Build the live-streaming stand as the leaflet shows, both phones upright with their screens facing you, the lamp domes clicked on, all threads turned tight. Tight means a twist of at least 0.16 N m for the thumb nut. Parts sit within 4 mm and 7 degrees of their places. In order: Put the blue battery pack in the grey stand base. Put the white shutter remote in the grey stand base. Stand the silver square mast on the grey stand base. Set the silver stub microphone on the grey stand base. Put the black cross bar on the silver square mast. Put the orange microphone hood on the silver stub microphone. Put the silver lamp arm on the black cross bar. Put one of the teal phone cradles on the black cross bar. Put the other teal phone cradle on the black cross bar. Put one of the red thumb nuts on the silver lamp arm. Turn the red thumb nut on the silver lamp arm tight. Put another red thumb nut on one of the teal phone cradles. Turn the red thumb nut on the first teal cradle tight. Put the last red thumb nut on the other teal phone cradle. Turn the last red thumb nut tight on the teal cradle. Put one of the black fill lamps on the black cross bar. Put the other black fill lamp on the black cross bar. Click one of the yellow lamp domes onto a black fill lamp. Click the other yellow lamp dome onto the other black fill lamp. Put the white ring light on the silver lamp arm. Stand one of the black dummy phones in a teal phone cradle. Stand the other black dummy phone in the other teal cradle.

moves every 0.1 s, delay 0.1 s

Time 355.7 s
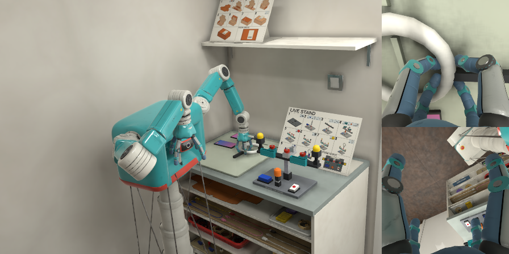C519 R480639571500600500554500584126t500427623i572500623m500572623r428500623e444616518 L557731767500600499499499400026t500524623i515500623m500484622r476500622e528611775

L500494501t500470481m500537469
L500488500
L499483500t500471482
L505480494500501503500
L514480482500504508500
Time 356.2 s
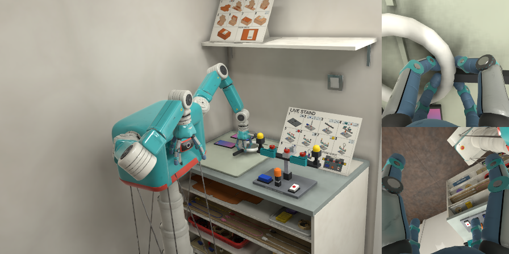C519 R480639571500600500554500584126t500427623i572500623m500572623r428500623e444616518 L557727768500600499499499400024t500523622i514500622m500485622r477500622e525608775

L520479470501507513500
L520478461504508515500
L519476459509509514500
L518474459514510512500
L518473462518510507500
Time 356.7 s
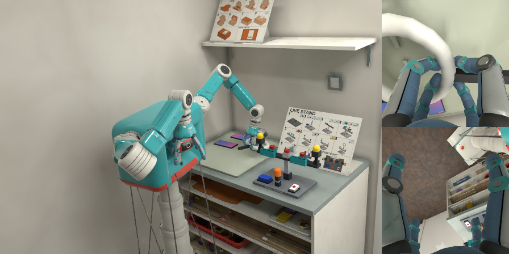C519 R480639571500600500554500584126t500427623i572500623m500572623r428500623e444616518 L566715752478597506486503401024t500523622i514500622m500485622r477500622e532612773

L520472465520509502500
L521473468521509496500i462501466m499536470r540501470e532512476
L523474470522509491500
L524474471521508487500i462501466m499536470r540501469
L524475472520507485500
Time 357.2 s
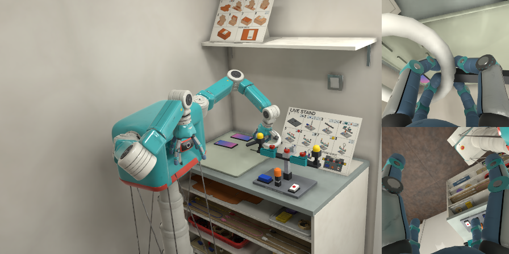C519 R480639571500600500554500584126t500427623i572500623m500572623r428500623e444615518 L578701734482587545470539413024t500523622i514500622m500485622r477500622e550619762

L524476472518506482500t500471481i462501466m499536470r540501469
L523477470516506479500i462501466m499536470r540501469
L522477469514506478500i462501466m499536470r540501469e520498465
L520478469512506477500i462501466m499536470r540502469e518488460
L518478469510505476500i462502466m499536470r540502469e515485458
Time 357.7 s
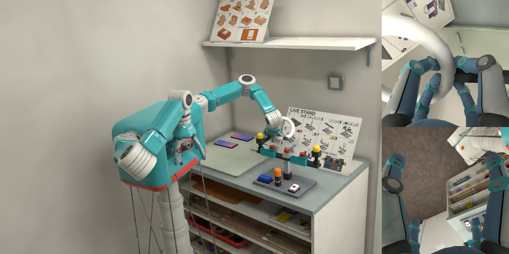C519 R480639571500600500554500584126t500427623i572500623m500572623r428500623e444616518 L592688719516568571482573434024t500523622i514500622m500485622r477500622e563623744

L515478469509505476500i462502466m498536470r540502469e512486458
L513479469508506476500i462502466m498536470r540502469e509485456
L512478467506506474500i462502466m498536470r540502469e506484453
L509477465504506473500i462502466m498536471r540502469e502481449
L507477463504507472500i462502466m498536471r540502469e498480444
